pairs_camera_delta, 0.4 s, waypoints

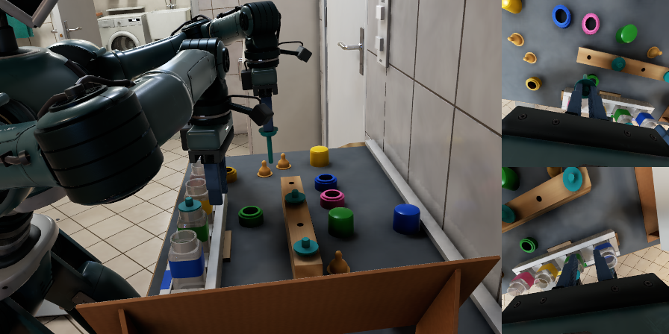R -52 40 733, 7 92 39, -14 40 -90, 30. L 36 -90 947, 9 92 38, -1 39 -92, 13. Base. Camera 509, -8 -92 -39

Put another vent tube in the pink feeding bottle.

R: position x=+62 y=+44 z=-46 rotation rx=+0.0 ry=+0.4 rz=+0.3 | L: position x=-153 y=-11 z=+7 rotation rx=+0.2 ry=-2.0 rz=-0.3 grip=-2 | base forward=+0 left=+0 turn_left=+0.0
